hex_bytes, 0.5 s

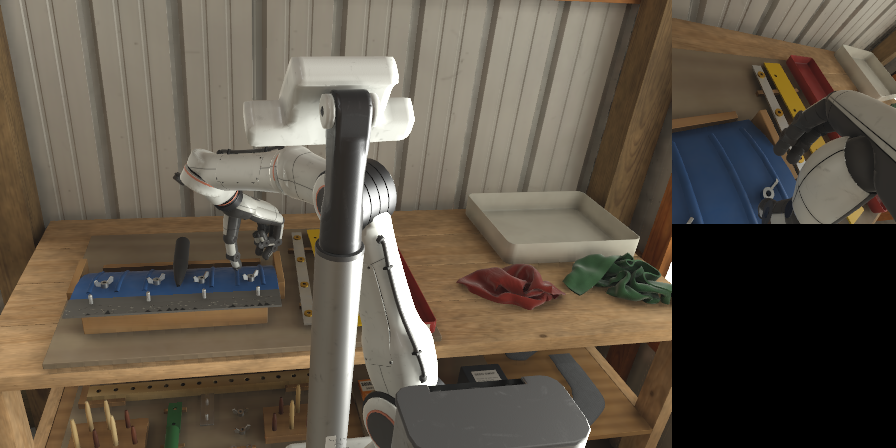R -161 726 1189, -1 100 0, 65 1 76, 58, tips 21 26 177, 33 106 178, 9 106 178, -14 57 93, -30 55 85. Base. Camera 861, 3 47 88, 100 -6 0

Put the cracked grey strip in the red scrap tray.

8C64367FB80A7EF380928800800800800800800800800800800800800800800800800800800
